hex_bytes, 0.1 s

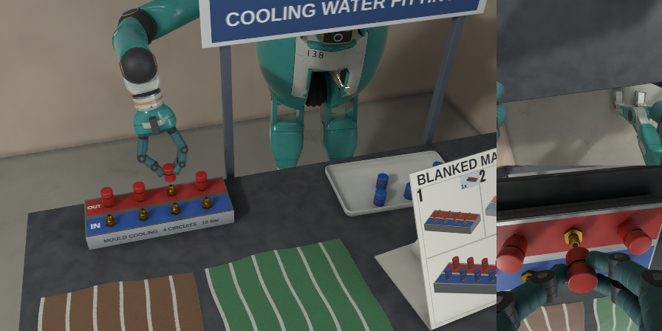R -182 762 902, 18 96 -23, 96 -12 23, 15, tips 0 -17 145, 12 14 146, -12 17 146. L 723 611 1133, 1 99 -13, -100 0 -7, 126, tips 0 75 145, 12 -74 147, -12 -74 147. Base. Camera 877, 0 64 77, 100 1 0

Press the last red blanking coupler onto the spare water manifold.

800800800800800800FFC800800800800800800800800800800800800800800800000800800800800800800800800800800800800
